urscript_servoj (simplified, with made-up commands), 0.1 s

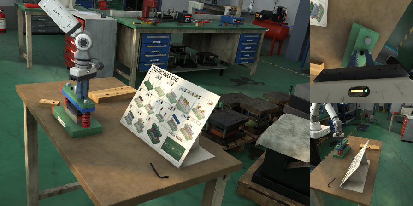R joints 21 39 96 -1 44 -143, 595 -205 153, 1 -1 -100, -84 -54 0, 21. Torso joints 608. Base. Camera 224 -1428 652, 47 80 -37, 88 -46 11
servoj([0.3618, 0.6887, 1.6726, -0.0160, 0.7696, -2.4893])
rq_move(205)
set_torso([0.608])
set_base([0.000, 0.000, 0.0000])

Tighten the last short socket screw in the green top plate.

servoj([0.3636, 0.6886, 1.6712, -0.0099, 0.7728, -2.8928])
rq_move(254)
set_base([0.000, 0.000, 0.0001])
